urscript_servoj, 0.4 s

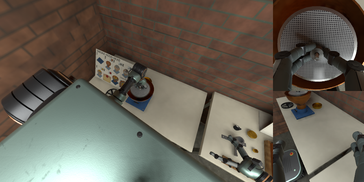R joints -23 54 88 125 -60 -16, 388 -342 278, 36 81 -47, 92 -39 3, 126, tips 0 -75 146, 12 74 147, -12 74 147. L joints 5 5 98 4 -97 100, 470 262 213, 11 0 -99, 17 -99 1, 14, tips 0 15 145, 12 -13 146, -12 -18 146. Torso joints 933. Base. Camera 106 37 916, 39 29 -87, 59 -81 0
servoj([-0.4027, 0.9364, 1.5307, 2.1813, -1.0537, -0.2775]) # right
rq_move(0) # right
set_thumb([0.000, -0.075, 0.146]) # right
set_index([0.012, 0.074, 0.147]) # right
set_middle([-0.012, 0.074, 0.147]) # right
servoj([0.0901, 0.0791, 1.7030, 0.0754, -1.6843, 1.7479]) # left
rq_move(227) # left
set_thumb([0.000, 0.015, 0.145]) # left
set_index([0.012, -0.013, 0.146]) # left
set_middle([-0.012, -0.018, 0.146]) # left
set_torso([0.933])
set_base([0.000, 0.000, 0.0000])

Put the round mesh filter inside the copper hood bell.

servoj([0.0852, 0.0790, 1.6877, 0.0774, -1.6630, 1.7474]) # left
rq_move(255) # left
set_thumb([0.000, -0.005, 0.135]) # left
set_index([0.012, -0.002, 0.142]) # left
set_middle([-0.012, 0.004, 0.137]) # left
set_base([0.000, 0.000, -0.0001])
